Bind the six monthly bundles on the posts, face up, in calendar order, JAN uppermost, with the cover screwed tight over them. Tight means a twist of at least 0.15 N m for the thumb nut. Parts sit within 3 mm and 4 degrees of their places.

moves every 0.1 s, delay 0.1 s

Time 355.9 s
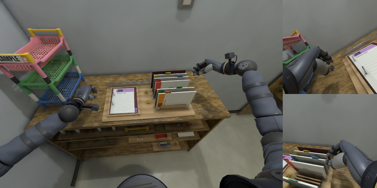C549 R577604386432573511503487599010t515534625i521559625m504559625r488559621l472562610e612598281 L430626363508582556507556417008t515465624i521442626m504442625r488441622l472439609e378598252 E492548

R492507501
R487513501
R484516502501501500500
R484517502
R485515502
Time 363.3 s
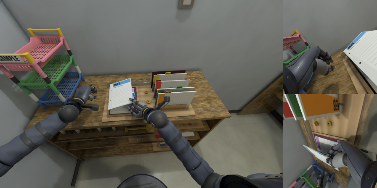C549 R486626351424493565515595528000t515539624i522554625m504552625r487549621l472551610e565633255 L430626363508582556507556417008t515465624i521442626m504442625r488441622l472439609e378598252 E492548

R501513500501503504500
R501511501501503504500
R500507500501502503500
R500504500t502531485m501496498r501494497
hold
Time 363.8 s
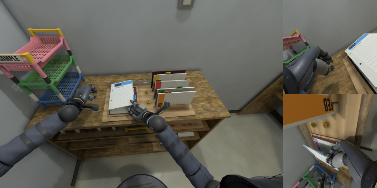C549 R486631351427488568511595529000t515539624i522554625m504552625r488549621l472551610e564634250 L430626363508582556507556417008t515465624i521442626m504442625r488441622l472439609e378598252 E492548

hold
hold
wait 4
R501500500501500500500
R501500500501501500500
R500501500501501500500m500496499r502494496
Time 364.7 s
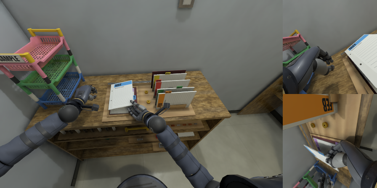C549 R486631351427488568511595529000t515539624i522554625m504552624r487549620l472551610e564634250 L430626363508582556507556417008t515465624i521442626m504442625r488441622l472439609e378598252 E492548

R500501499502501500500
R500502499
R500502500501500499500i498484493m500497499r500496497
R501503500
R501505500e502500500
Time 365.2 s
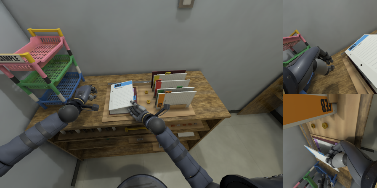C549 R486632351428487568513594531000t516538625i524554625m504552625r488549620l472551610e563634249 L430626363508582556507556417008t515465624i521442626m504442625r488441622l472439609e378598252 E492548

R500506500e502500500
R500504500e501500500
R500503500e500500499
Re500500499
hold
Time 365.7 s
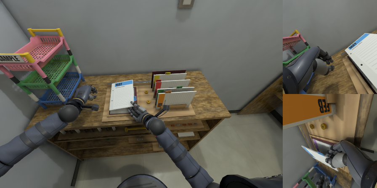C549 R486634351428487568513594531000t517538625i525553625m504553625r488549619l472551610e564634249 L430626363508582556507556417008t515465624i521442626m504442625r488441622l472439609e378598252 E492548

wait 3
R500497500
R500494500500501501500
R500491500500501502500i495484492m500496498r501495497
R500489500500500503500
R500489500
